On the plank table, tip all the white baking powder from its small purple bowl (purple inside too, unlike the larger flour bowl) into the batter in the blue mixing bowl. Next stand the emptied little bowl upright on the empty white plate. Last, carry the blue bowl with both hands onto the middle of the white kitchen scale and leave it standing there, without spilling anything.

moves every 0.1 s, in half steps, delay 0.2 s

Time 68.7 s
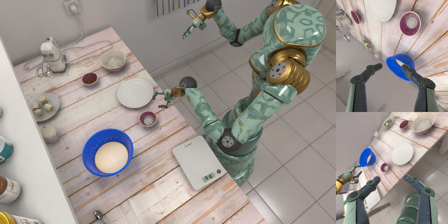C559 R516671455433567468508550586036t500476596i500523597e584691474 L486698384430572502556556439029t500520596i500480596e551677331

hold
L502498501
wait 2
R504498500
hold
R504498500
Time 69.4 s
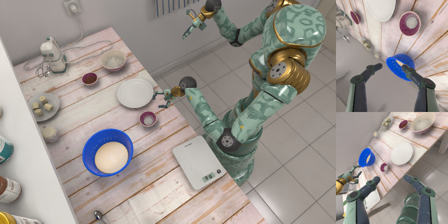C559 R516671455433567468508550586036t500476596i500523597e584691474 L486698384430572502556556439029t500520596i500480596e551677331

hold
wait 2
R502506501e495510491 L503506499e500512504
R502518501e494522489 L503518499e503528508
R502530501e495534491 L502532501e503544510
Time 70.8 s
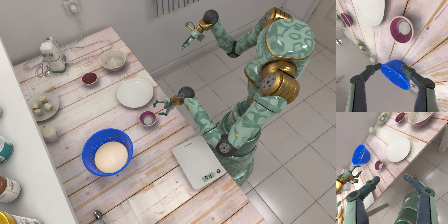C559 R516689455433567468508550586036t500476596i500523597e584711471 L485716384430572502556556439029t500520596i500480596e553699333

R502540501e493542497 L504538501e498548506
R502540501e493544495 L502540501e500548506
R503540499e495544496 L502540501e500548506
R503540499e495544496 L503540499e500548506
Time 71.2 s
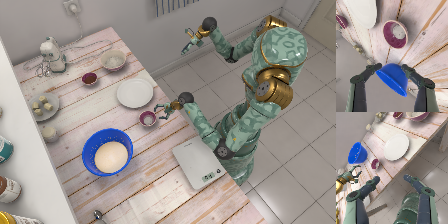C559 R516697455433567468508550586036t500476596i500523597e584718470 L486724384430572502556556439029t500520596i500480596e553707334

R502540501e493544495 L503540499e500548506
R502536501e491542496 L502536501e499548508
R504528500e484538498 L502526501e497546507
R504514500e484526496 L503514499e497534507
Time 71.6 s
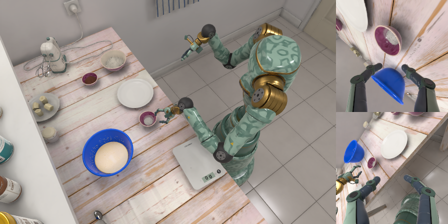C559 R516706455433567468508550586036t500476596i500523597e583728469 L486733383430572502556556439029t500520596i500480596e554718335

R502504501e491510496 Le500516506
hold
hold
hold
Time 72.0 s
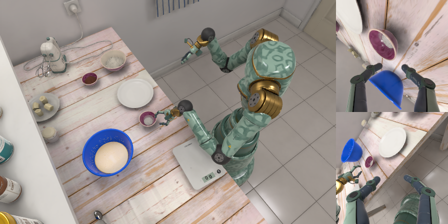C559 R516710455433567468508550586036t500476596i500523597e580734468 L486737383430572502556556439029t500520596i500480596e554725336

L497506501
L494512500i500501500
L489522500t500495499i500508498
L487530501t500497500i500503500
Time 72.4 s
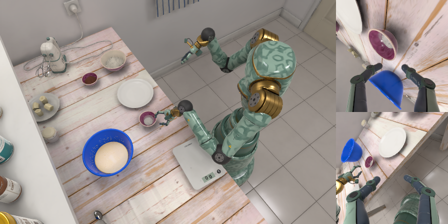C559 R516710455433567468508550586036t500476596i500523597e580734468 L485738384430572502556556439029t500520596i500480596e554725336

L484532502t500491498i500513497
L484532502t500498501i500501501
L487528501t500493498i500510497
L488522502t500498501i500501502
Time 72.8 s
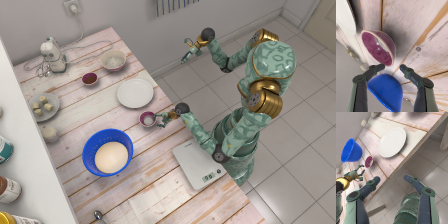C559 R516710455433567468508550586036t500476596i500523597e580734468 L482745384430572502556556439016t500515595i500487595e554726338

L493514501t500497501i500502502
L496508500t500498501i500501502
Lt500497501i500504501
Lt500495500i500506500
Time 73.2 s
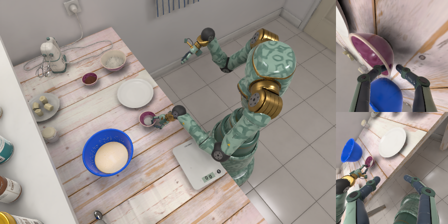C559 R516710455433567468508550586036t500476596i500523597e580734468 L479749384430572502556556439010t500511596i500490597e554727339

Li500506500
Lt500495500i500501499
Lt500495500
Lt500493497i500513494
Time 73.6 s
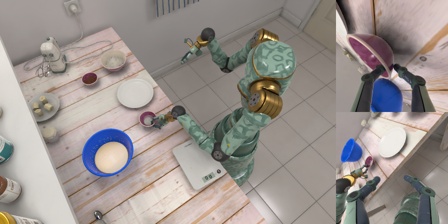C559 R516710455433567468508550586036t500476596i500523597e580734468 L479749384430572502556556439003t500507596i500494598e554727339

Lt500483488i500531478
Lt500475477i500538459
Lt500473475i500537456
hold
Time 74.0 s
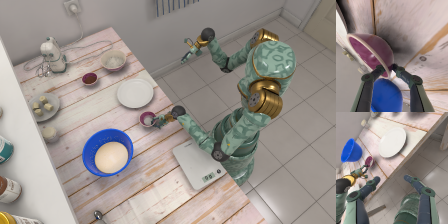C559 R516710455433567468508550586036t500476596i500523597e580734468 L479749384430572502556556439000t500504596i500495597e554727339

Lt500475477
hold
hold
L504496500
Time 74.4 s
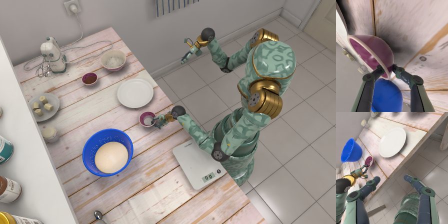C559 R516710455433567468508550586036t500476596i500523597e580734468 L479749384430572502556556439000t500503595i500495596e554727339

hold
hold
hold
L502494501
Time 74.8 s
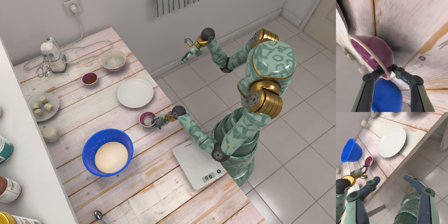C559 R516710455433567468508550586036t500476596i500523597e580734468 L479749384430572502556556439000t500503594i500495596e554727339

L502486501
L501476498500498500500t500476479i500537456
L498466495500496500500
L489454489503492499500t500477481i500537454
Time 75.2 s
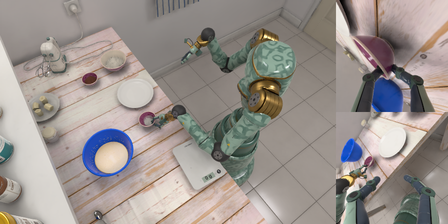C559 R516710455433567468508550586036t500476596i500523597e580734468 L479747384430572502556556439000t500502594i500495597e554727339

L483444483505488498500
L476440475506484496500
L468438468509480495500
L461438463511474494500
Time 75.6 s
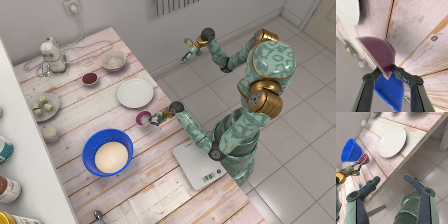C559 R516710455433567468508550586036t500476596i500523597e580734468 L476737381431573499561556444000t500502594i500495597e550724339

L458438459511472494500
L457438457511472494500
L459442458511472494500t500478482i500537453
L458450459511472494500
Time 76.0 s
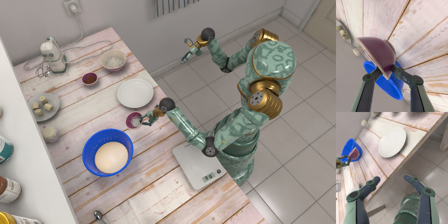C559 R516710455433567468508550586036t500476596i500523597e581734468 L466723371437577491574557464000t500502594i500495597e540716342

L456458459509472493500
L458468459509474495500
L462476461510474496500
L469484466509478495500
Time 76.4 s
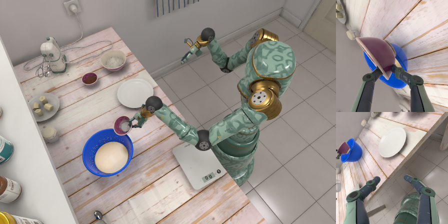C559 R516710455433567468508550586036t500476596i500523597e581734468 L456714362444581485582554485000t500502594i500495597e532708346

L476490473506484496500
L485494483504488500500i500537451
L491494490503492499500
hold
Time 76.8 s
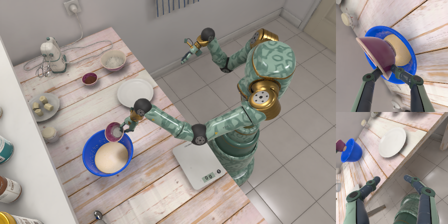C559 R516710455433567468508550586036t500476596i500523597e581734468 L450712356448584482585552499000t500502594i500495597e528702349

hold
hold
hold
L502498501504498501500
